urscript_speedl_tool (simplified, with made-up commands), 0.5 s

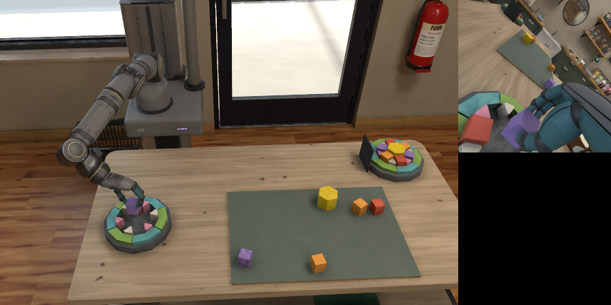R -282 866 789, 13 99 -2, 97 -13 -21, 27, tips 13 20 104, 20 59 105, 6 59 105. Base. Camera 974, -1 66 76, 100 1 0

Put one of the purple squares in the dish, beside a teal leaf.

speedl(in_tool([0.001, -0.022, 0.012, 0.00, 0.00, 0.02]), a=5)
rq_move(216)
set_thumb([0.000, 0.000, 0.000])
set_index([0.000, 0.000, 0.000])
set_middle([0.000, 0.000, 0.000])
set_base([0.000, 0.000, 0.000])
